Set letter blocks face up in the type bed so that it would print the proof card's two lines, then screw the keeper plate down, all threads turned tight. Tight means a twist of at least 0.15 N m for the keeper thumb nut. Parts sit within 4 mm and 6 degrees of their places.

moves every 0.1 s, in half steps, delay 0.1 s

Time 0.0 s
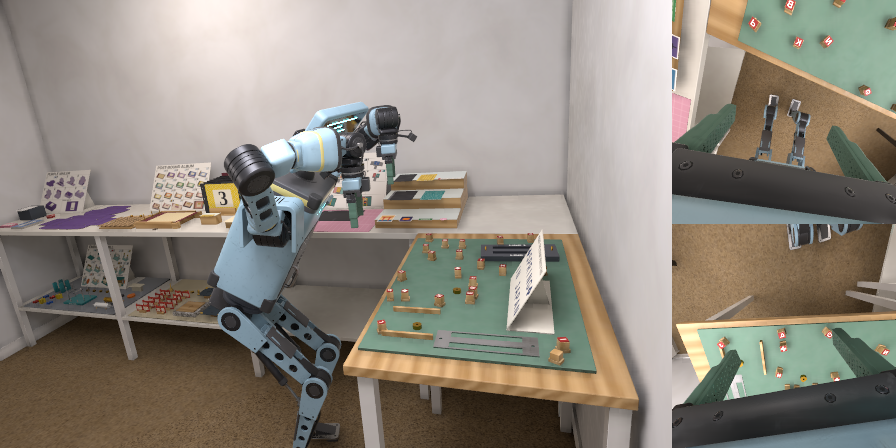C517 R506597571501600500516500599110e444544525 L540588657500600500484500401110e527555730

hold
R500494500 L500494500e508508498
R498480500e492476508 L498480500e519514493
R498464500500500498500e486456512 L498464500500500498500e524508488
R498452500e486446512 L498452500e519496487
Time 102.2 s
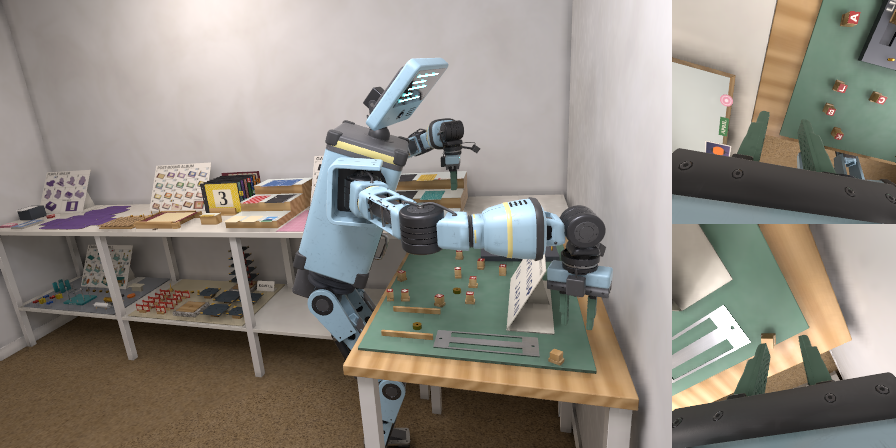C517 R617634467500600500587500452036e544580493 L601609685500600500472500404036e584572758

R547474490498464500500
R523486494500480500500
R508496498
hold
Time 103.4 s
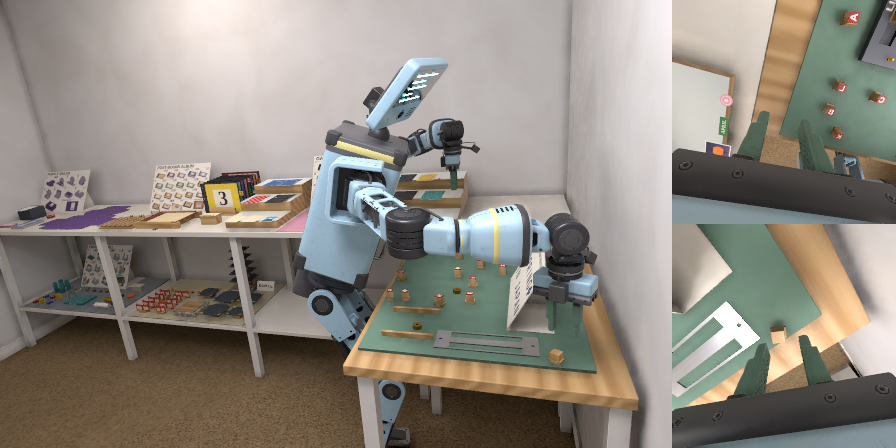C517 R603640469501600500569499428036e529581488 L601609685500600500472500404036e584572758

R492504500500506502500
hold
hold
R502528501500502500500
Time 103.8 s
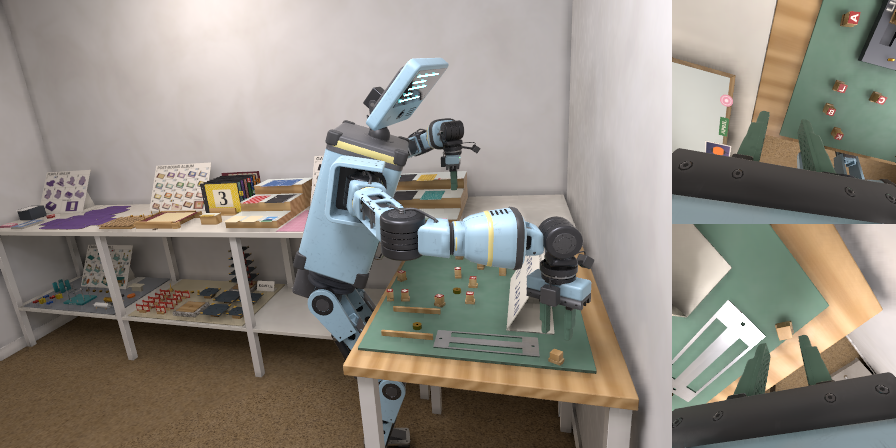C517 R602641469500600500567500426036e528581488 L601609685500600500472500404036e584572758

R502554501500504500500
R502560500500504500500
R501550498
R500530500
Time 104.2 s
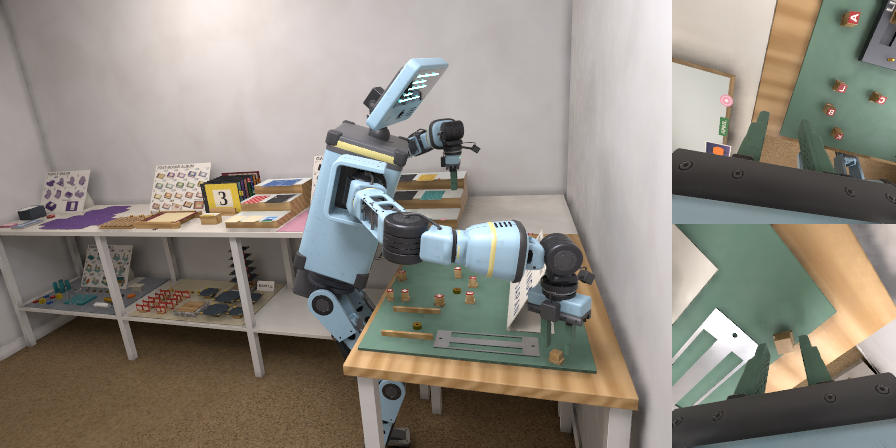C517 R603652469500600500565500424036e530585489 L601609685500600500472500404036e584572758

hold
hold
R500500500500500500464
hold
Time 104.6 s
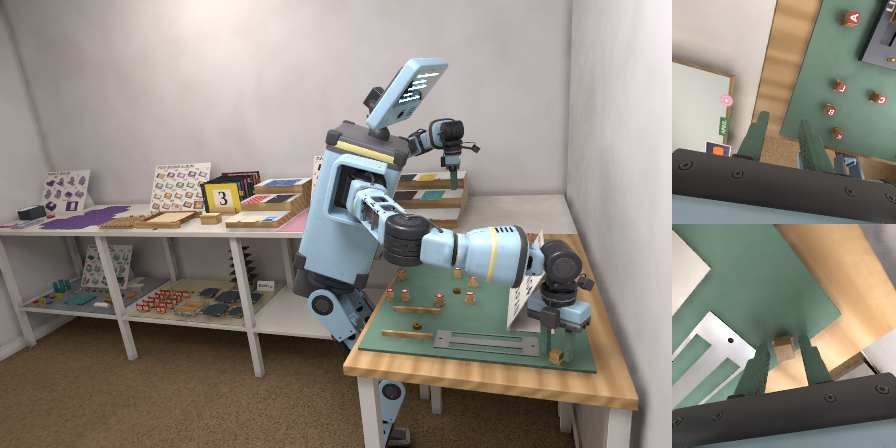C517 R603654469500600500565500424030e530585489 L601609685500600500472500404036e584572758

hold
hold
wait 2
R500460500
R499420504
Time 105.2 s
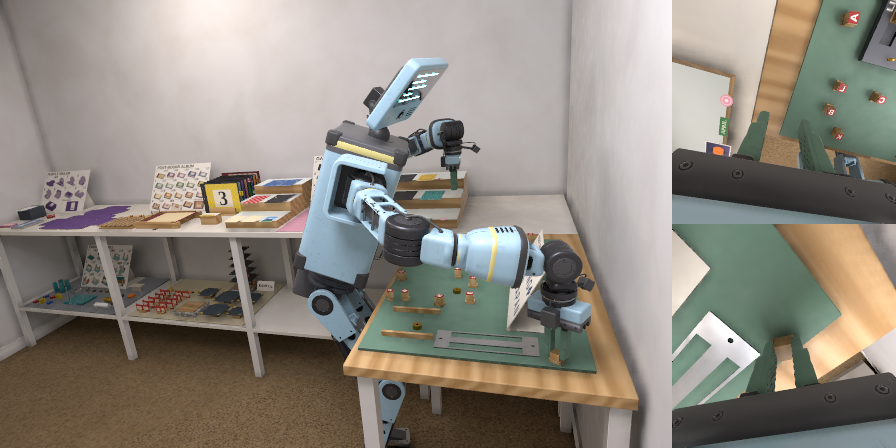C517 R603653469500600500565500424019e529584489 L601609685500600500472500404036e584572758

R492398527500504500500
R485394555498510500500
R481400581498514500500
R480414600499518502500
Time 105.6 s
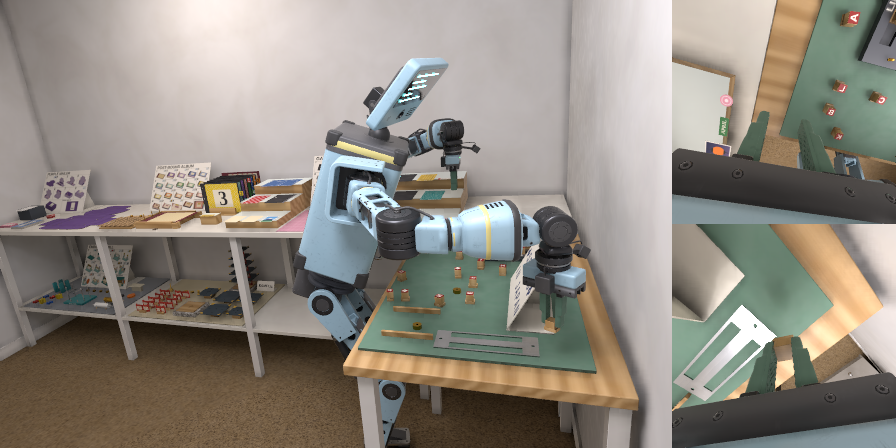C517 R601631477501600499561498421019e524579487 L601609685500600500472500404036e584572758

R479430615499520502500
R481448620499522502500e506484500
R483478628499524502500e515490502
R486506633499524502500e530500505
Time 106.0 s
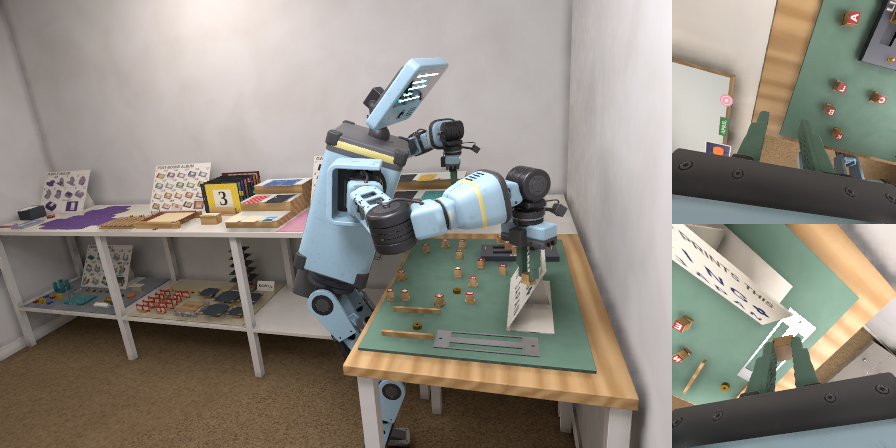C517 R597617502500600496548497412019e524576487 L601609685500600500472500404036e584572758

R493524636498524500500
R503528635498526500500
R513526635498526500500
R522526635498526500500
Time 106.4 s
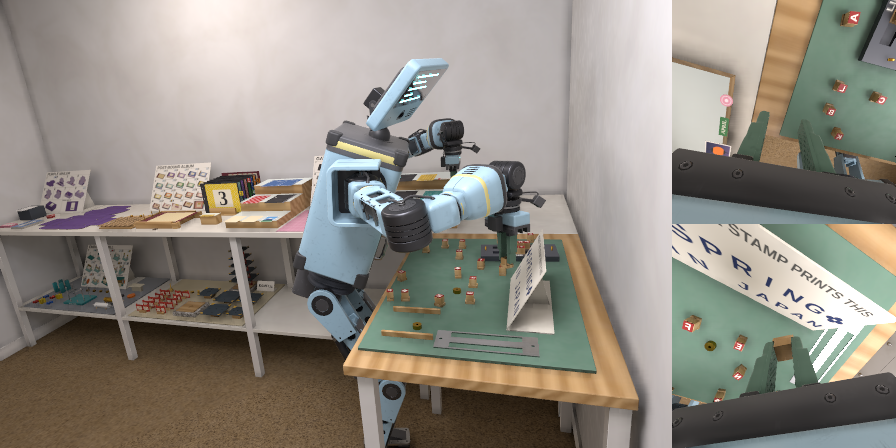C517 R597621531499600494531495405019e539578491 L601609685500600500472500404036e584573758

R531526630498526500500e610512553
R540526628498526499500e614510566
R551524621497526497500
R560526617496526499500
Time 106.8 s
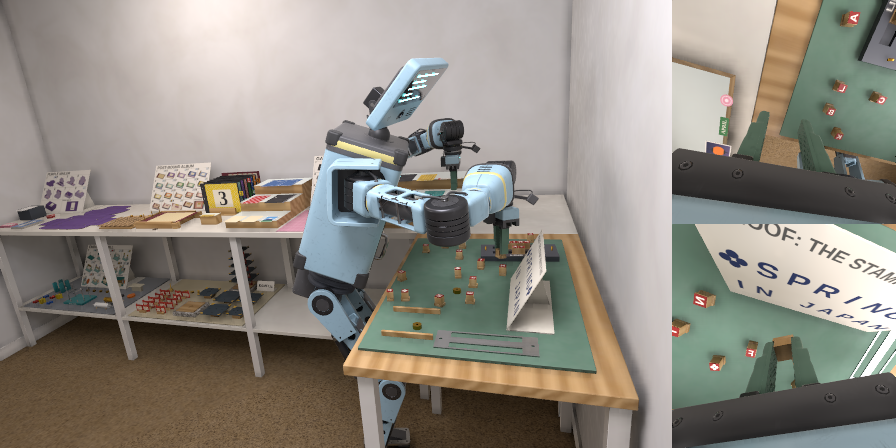C517 R605627560498600492512492401019e564581505 L601609685500600500472500404036e584573758

R570524614496524499500
R575524611497524497500
R580524606497524497500
R586524602497524497500
